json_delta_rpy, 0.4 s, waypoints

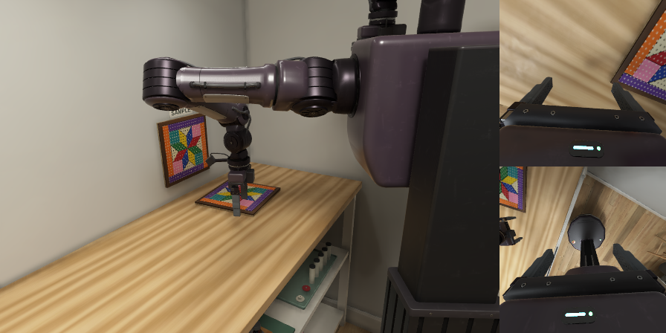R 306 27 472, 0 0 -100, 0 -100 0, 110. L 289 415 91, 1 0 -100, 100 -10 1, 110. Base. Camera -601 308 528, 94 8 -33, 7 -100 -4

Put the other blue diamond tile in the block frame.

{"right": {"position": {"x": 0.8, "y": 0.2, "z": -0.3}, "rotation": {"roll": 0.0, "pitch": -0.1, "yaw": 0.0}}, "left": {"position": {"x": -17.3, "y": -0.5, "z": 5.5}, "rotation": {"roll": 0.0, "pitch": 0.5, "yaw": 1.5}}, "base": {"forward": 0.1, "left": 0.0, "turn_left": 0.0}}
